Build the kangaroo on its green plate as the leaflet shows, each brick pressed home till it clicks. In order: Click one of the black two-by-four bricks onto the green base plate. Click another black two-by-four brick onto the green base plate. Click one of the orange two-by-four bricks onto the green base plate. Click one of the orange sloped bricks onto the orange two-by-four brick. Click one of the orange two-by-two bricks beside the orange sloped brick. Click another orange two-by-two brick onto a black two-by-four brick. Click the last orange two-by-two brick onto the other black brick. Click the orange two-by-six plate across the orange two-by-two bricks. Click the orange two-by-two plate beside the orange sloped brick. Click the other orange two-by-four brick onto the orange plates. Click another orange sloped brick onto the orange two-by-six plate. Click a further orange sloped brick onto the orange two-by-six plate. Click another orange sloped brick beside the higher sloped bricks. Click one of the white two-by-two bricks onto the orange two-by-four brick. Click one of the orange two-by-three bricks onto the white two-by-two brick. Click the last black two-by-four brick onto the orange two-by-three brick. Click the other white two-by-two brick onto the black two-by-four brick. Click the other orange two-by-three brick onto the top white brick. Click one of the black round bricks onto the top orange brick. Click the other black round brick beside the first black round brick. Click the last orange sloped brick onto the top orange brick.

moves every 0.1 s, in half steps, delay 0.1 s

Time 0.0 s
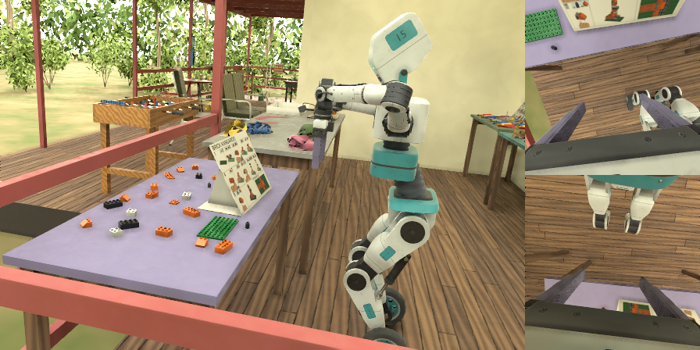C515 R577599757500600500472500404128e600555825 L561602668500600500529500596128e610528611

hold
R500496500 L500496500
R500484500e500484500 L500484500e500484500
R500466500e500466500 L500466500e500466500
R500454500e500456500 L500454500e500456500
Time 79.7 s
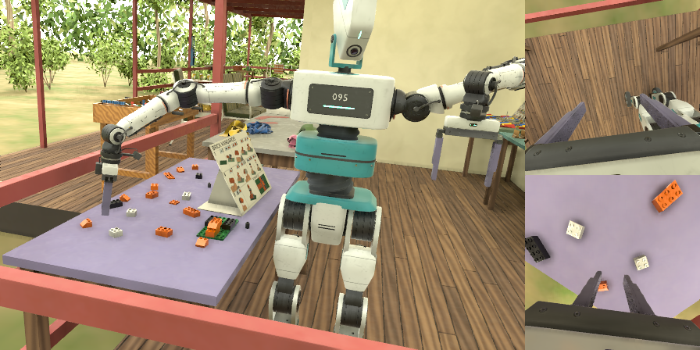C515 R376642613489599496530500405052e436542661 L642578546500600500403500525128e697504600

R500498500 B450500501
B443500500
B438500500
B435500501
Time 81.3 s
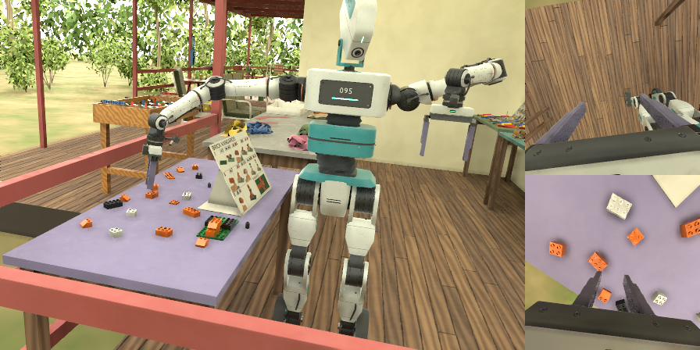C515 R394641687488599496530500405052e454542733 L660578620500600500403500525128e715504672

R499500506500502500500 L498498501 B499500449
L498498500 B499500448
B500500458
B500500474
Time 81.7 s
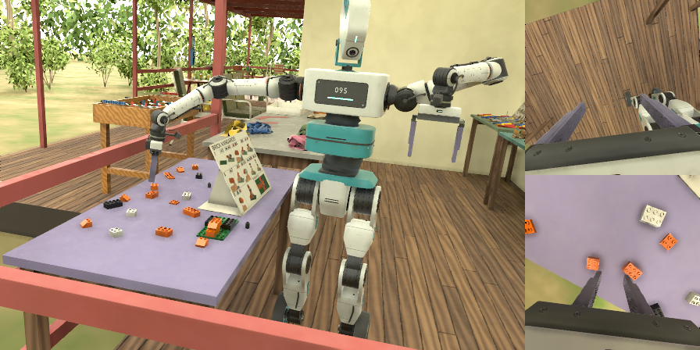C515 R391641716488599498516500401052e457541752 L645578612500600500407500538128e706503655

L502500500
R501500496
hold
hold
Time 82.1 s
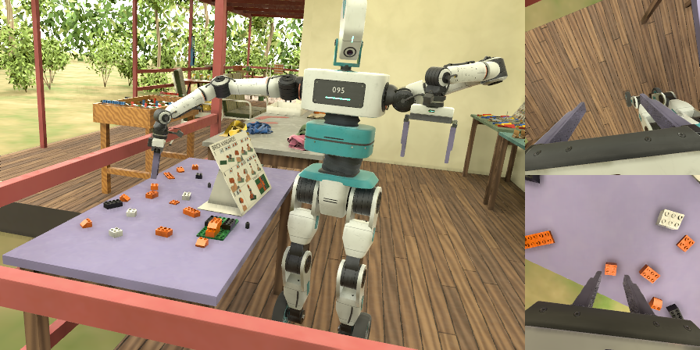C515 R391641724488599498512500401052e458541758 L640578610500600500409500542128e703503650

hold
R500506508
R500512515
R501518513
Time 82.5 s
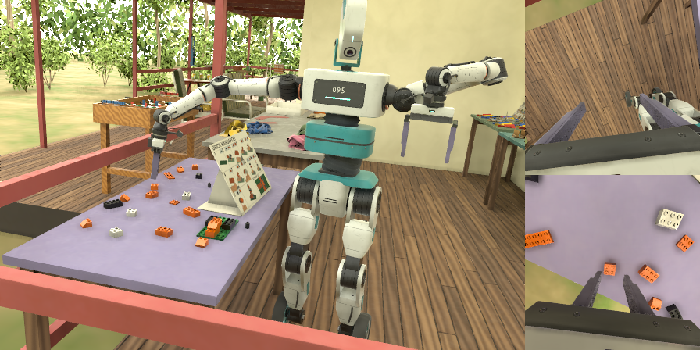C515 R391642725488599498512500401052e458542758 L640578610500600500409500542128e703503650

R500520506
hold
R500504500
hold
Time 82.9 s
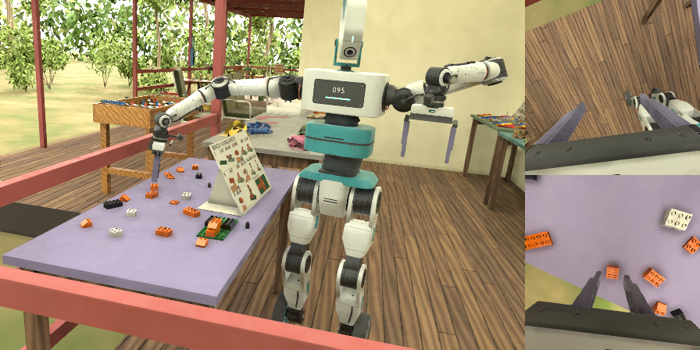C515 R391645726488599498512500401052e458543758 L640578610500600500409500542128e703503650

hold
R500520500500498500500
R498538500500494500500
R498538500
R500528500500498500500
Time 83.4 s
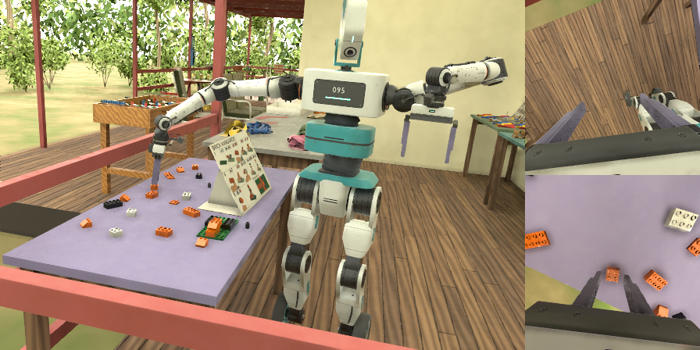C515 R391651726488599498514500401052e458546754 L640578610500600500409500542128e703503650

R500518500
R500510500
R500506500
hold
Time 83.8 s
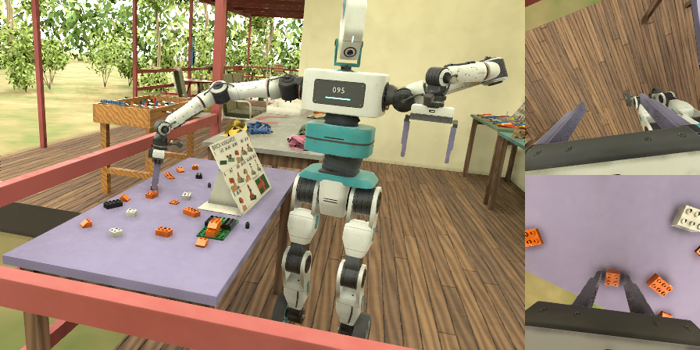C515 R391654726488599498515500401052e458547753 L640578610500600500409500542128e703503650

hold
R500498500500500500460
R500498500500500500460
R500500500500500500460
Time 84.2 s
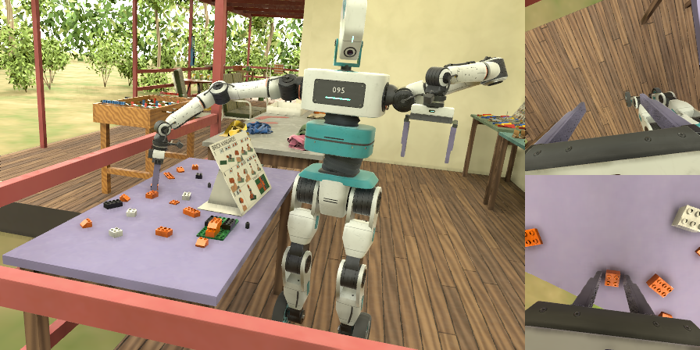C515 R391654726488599498515500401039e458547753 L640578610500600500409500542128e703503650

R500500500500500500461
hold
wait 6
R500478500
R500458490
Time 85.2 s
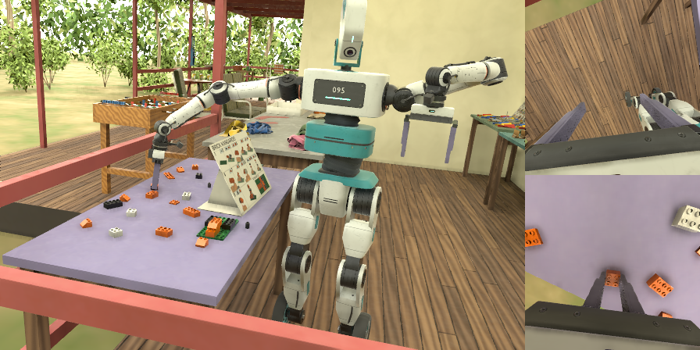C515 R391654726488599498515500401031e458547753 L640578610500600500409500542128e703503650

R502456451500502500500
R504468408500506500500
R506478384502508499500
R510482379500508500500
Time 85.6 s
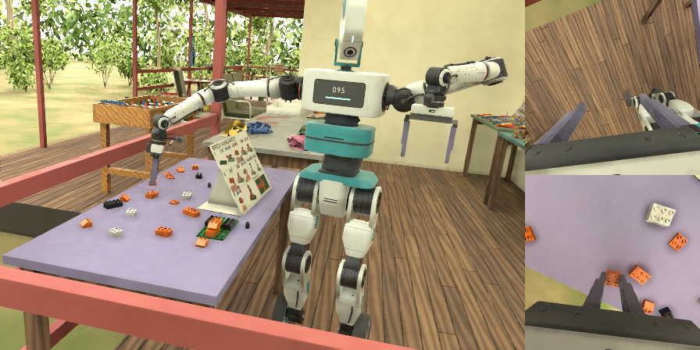C515 R392645713488599499512500401031e457545752 L640578610500600500409500542128e703503650

R516484378500510500500
R522484380500510500500
R528486381500510502500
R537486384500512502500e504500425
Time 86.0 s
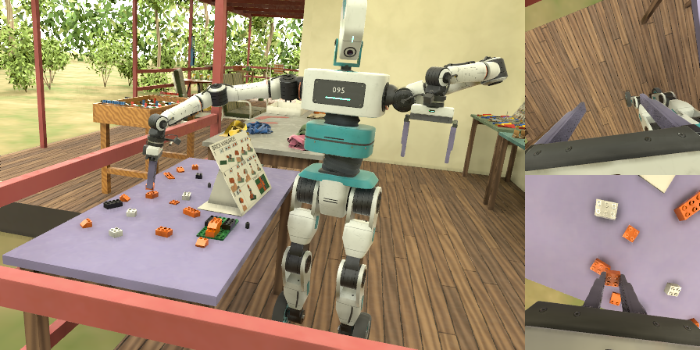C515 R397641683488599500503500400031e456549732 L640578610500600500409500542128e703503650

R547486386500512502500
R556488392500512500500
R568490400500512500500
R578490404498512500500
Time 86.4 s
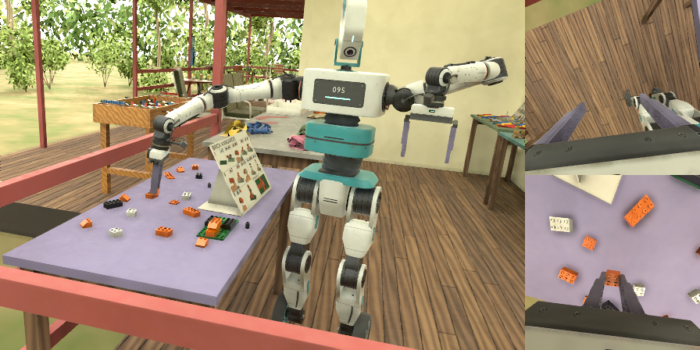C515 R407639662488599501495500400031e458549720 L640578610500600500409500542128e703503650

R586492412498510500500
R592492420500510500500
R598492428500512500500
R605494433500512498500
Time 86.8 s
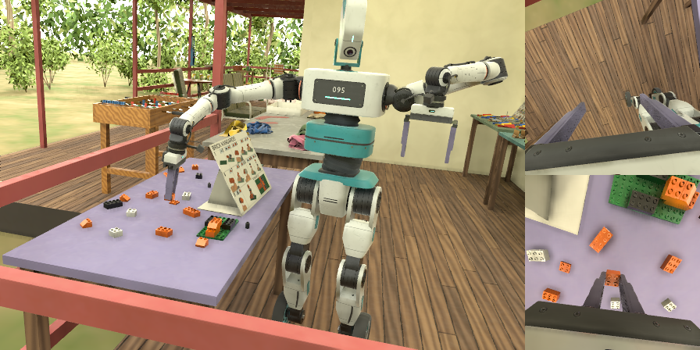C515 R429637641487599502485500401031e461548708 L640578610500600500409500542128e703503650

R610498441499510498500
R610500447500508500500
R609504453500508500500e520498462
R603508460500508498500e522498460
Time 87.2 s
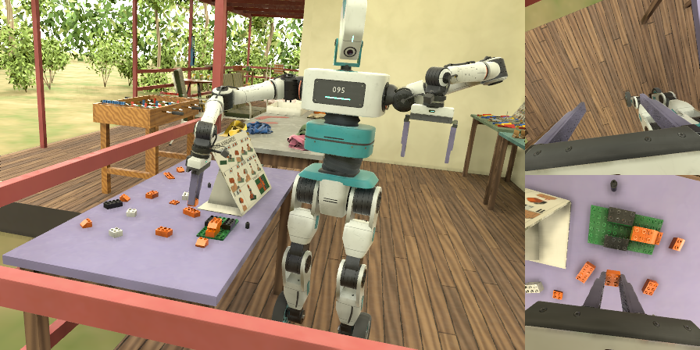C515 R453637629488599503479500402031e465548700 L640578610500600500409500542128e703503650

R572518475
R538524487
R514518495
R504508499498502500500
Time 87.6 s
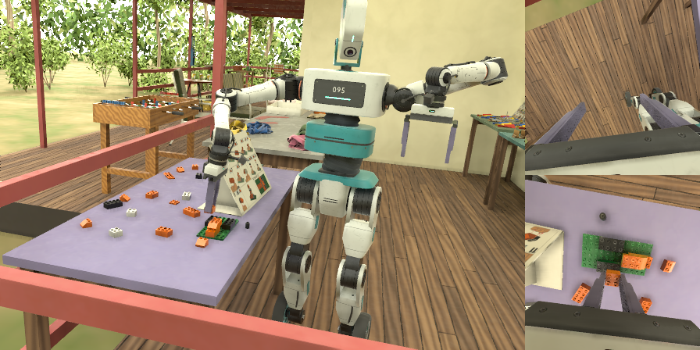C515 R463641626489599503477500403031e468550695 L640578610500600500409500542128e703503650

hold
R500500500500500500500
hold
R500502500
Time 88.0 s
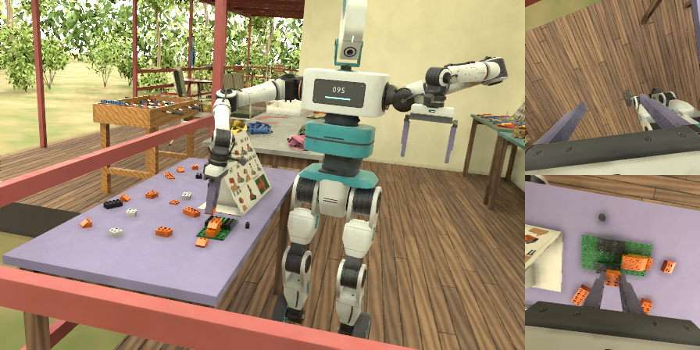C515 R463641626489599503476500403031e468550695 L640578610500600500409500542128e703503650

R500514500
R500528500500498502500
R502528499
R502518499
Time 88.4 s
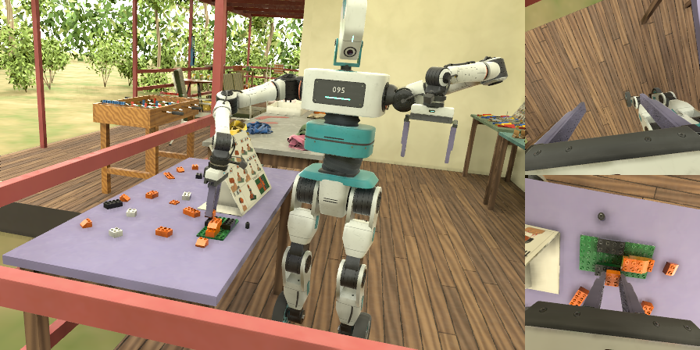C515 R463645626488599503477500403031e469552694 L640578610500600500409500542128e703503650

R503508497
R501504496
R500504498
R500506500
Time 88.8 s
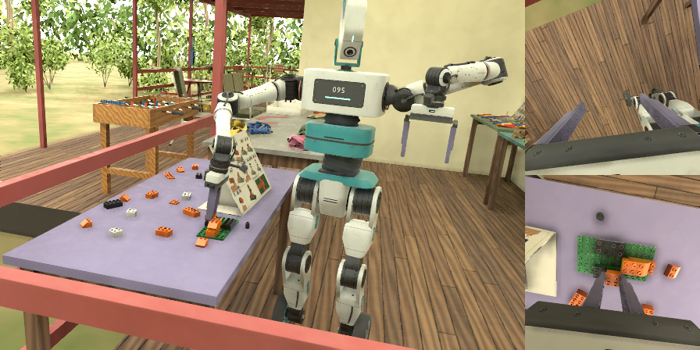C515 R464647625488599503477500403031e470553694 L640578610500600500409500542128e703503650

R500510500
R500514500
R500518500
R500520500
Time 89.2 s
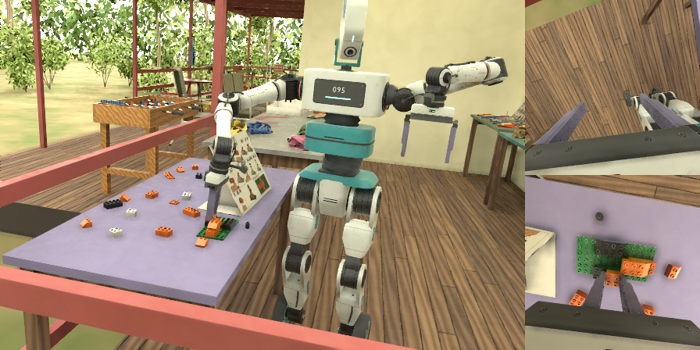C515 R464648625488599503476500403031e471554693 L640578610500600500409500542128e703503650

hold
hold
R500508500
R500504500
R500502500
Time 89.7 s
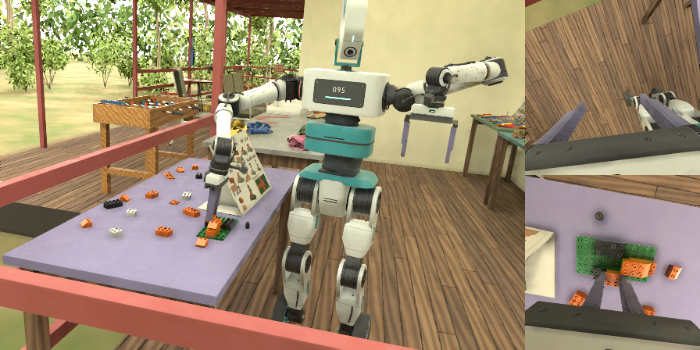C515 R464648625488599503476500403031e471554693 L640578610500600500409500542128e703503650

hold
hold
R500502502500500500514
R500502502500500500509
hold
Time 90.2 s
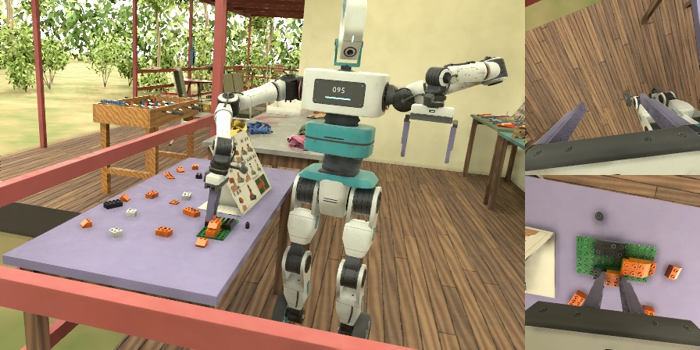C515 R464648625488599503476500403031e471554693 L640578610500600500409500542128e703503650

hold
R500486498
R500464498
R481450512500502500500
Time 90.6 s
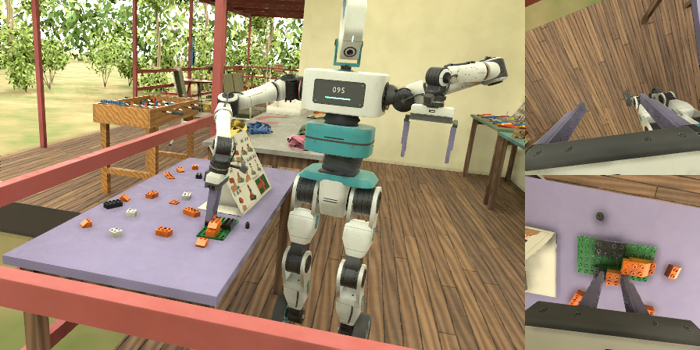C515 R464646625488599503477500403040e470553693 L640578610500600500409500542128e703503650

R448452536500506498500
R420464558500510498513
R404478571500512498500
R401488576500514498500
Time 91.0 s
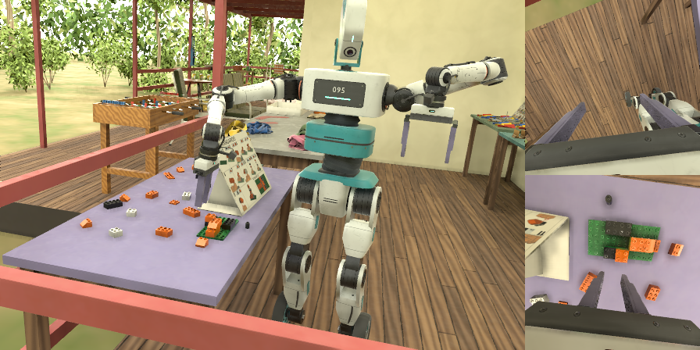C515 R448637636489599503470500405040e462548705 L640578610500600500409500542128e703503650

R401492576500514498500
R404496579500514498500
R405496584500516498500
R408498586498518500500
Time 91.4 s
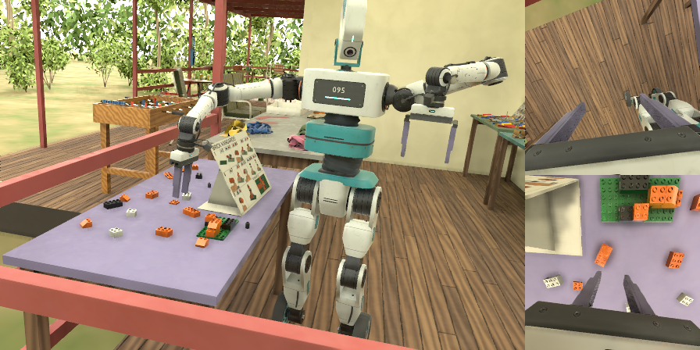C515 R427635654491600505460501409053e458546718 L640578610500600500409500542128e703503650

R410498589498518500500
R415498594500518498500
R420498598500518498500
R425500601498520500500
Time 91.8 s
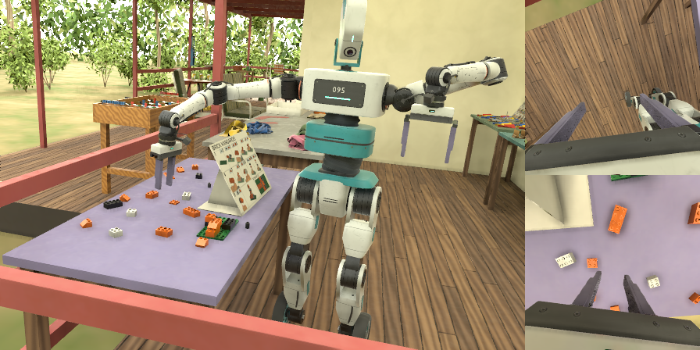C515 R409635674493600505448500415053e456546729 L640578610500600500409500542128e703503650

R431502604498520500500
R438502608500520500500
R445502612500520500500
R455502616499520498500
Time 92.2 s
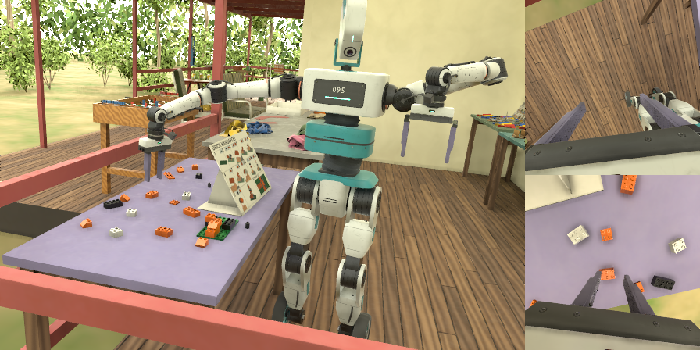C515 R395635698495600505435500424053e456546738 L640578610500600500409500542128e703503650

R462502620499520498500
R474504621498520500500
R484504624498520500500
R494504624498520500500
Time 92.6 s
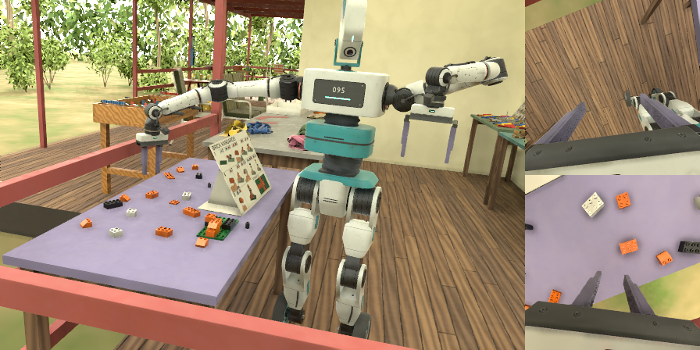C515 R389636721496600504425500433053e456545746 L640578610500600500409500542128e703503650

R502506624500520498500
R512506625500520498500
R520506625498520500500
R527506624498520500500
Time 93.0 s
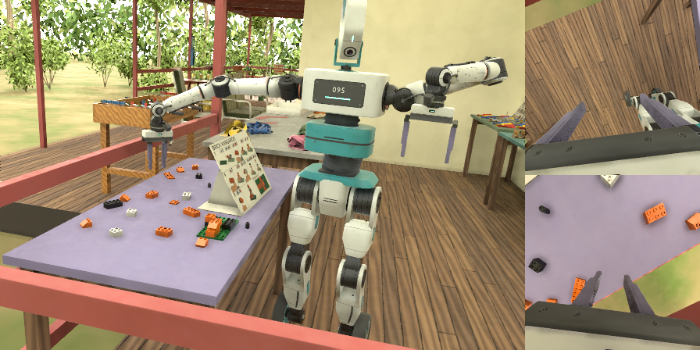C515 R390637748498600503416500446053e459541760 L640578610500600500409500542128e703503650

R534506622499520498500
R541506617499518498500e519470546
R545506616498518500500e523472547
R550508613498518500500e523476541
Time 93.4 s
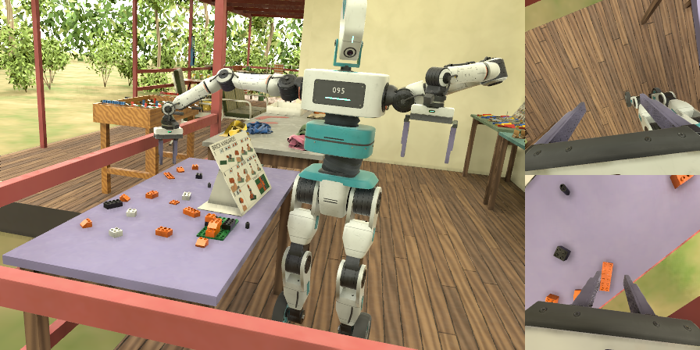C515 R399639778499600502408499460053e465532774 L640578610500600500409500542128e703504650

R554508614499516498500e519482532
R557510611499514498500e517490529
R559510610498514500500e521494532
R553510594498512500500e522500528
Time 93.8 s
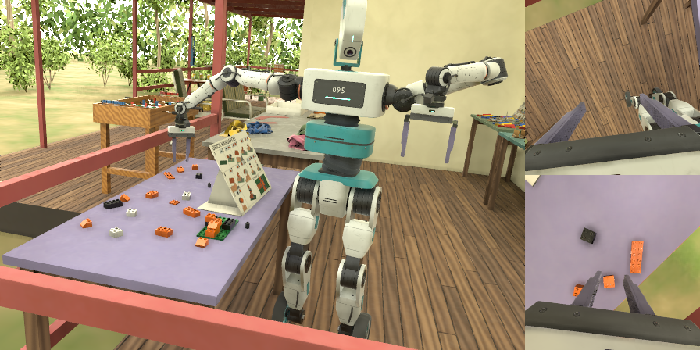C515 R410641799499600501405500469053e468530779 L640578610500600500409500542128e703503650

R537508567500508498500
R526508546500506498500
R523506539
R523504539500504500500e527512533
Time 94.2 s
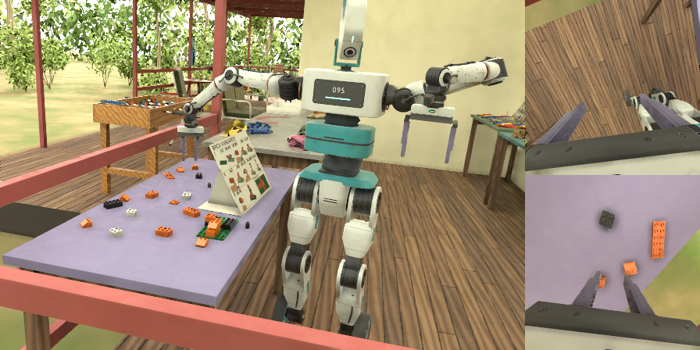C515 R418642813500600500403500475053e471531784 L640578610500600500409500542128e703504650

R523508539500504500500e543528550 Le498498500
R523518539500504498500e546544548 Le500500500
R517520529500504498500e529540526
R507512512e512520509
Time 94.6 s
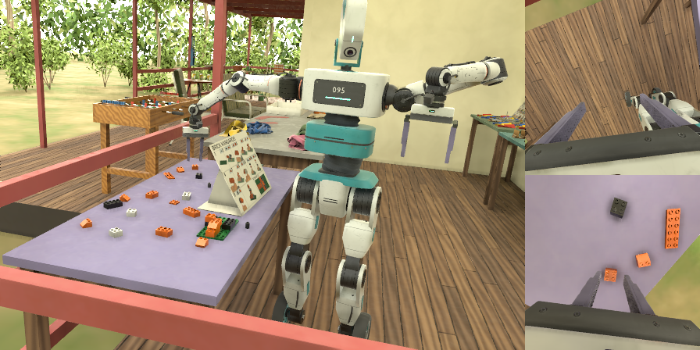C515 R423646822500600499402500478053e480539793 L640578610500600500409500542128e703503650

Re504502501
hold
hold
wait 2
R498500500
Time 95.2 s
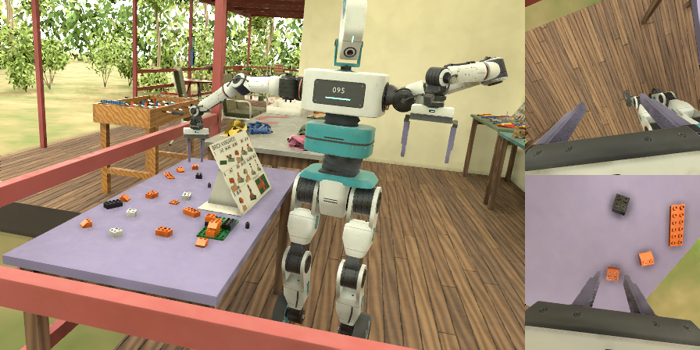C515 R423646822500600500402500479053e481539794 L640578610500600500409500542128e703503650

hold
hold
hold
R498518501
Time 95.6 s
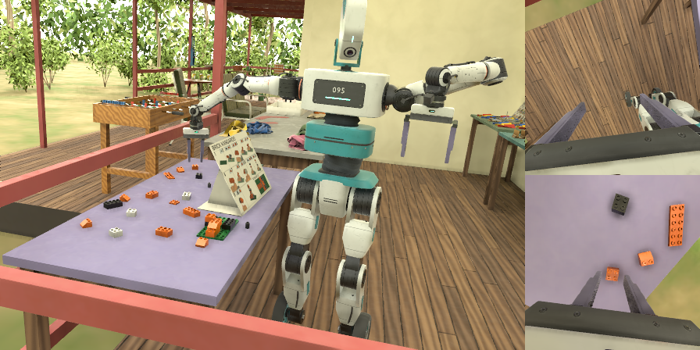C515 R423646822500600500402500479053e480540794 L640578610500600500409500542128e703503650

R498538501
R500540500
R502530500
R502518500502500500500
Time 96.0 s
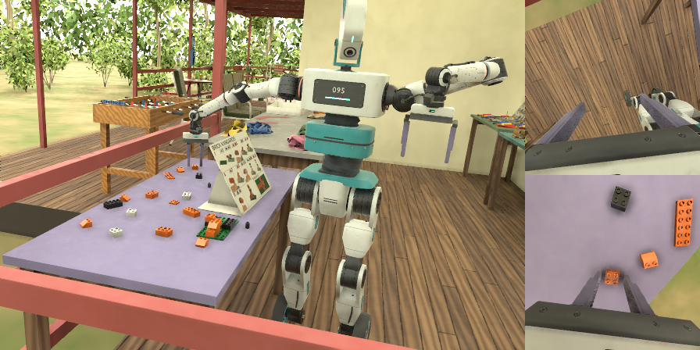C515 R423653822500600499402500479053e483551794 L640578610500600500409500542128e703503650

R500510500
R500506500
R500502500
hold
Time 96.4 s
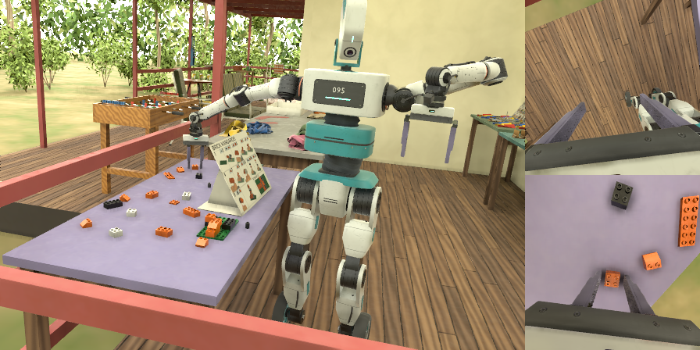C515 R423655822500600500402500479053e483553793 L640578610500600500409500542128e703503650

R500500500500500500460
R500500500500500500460
R500500500500500500460
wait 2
R500500500500500500462
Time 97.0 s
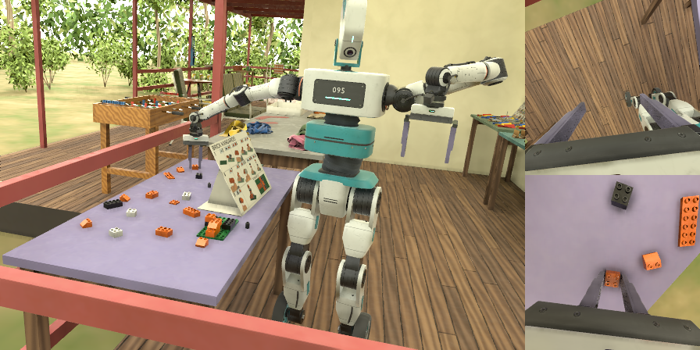C515 R423655822500600500402500479031e483553793 L640578610500600500409500542128e703503650

hold
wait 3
R500476500e509484513
R498452491e517464525
R488444458500502500500e513448522
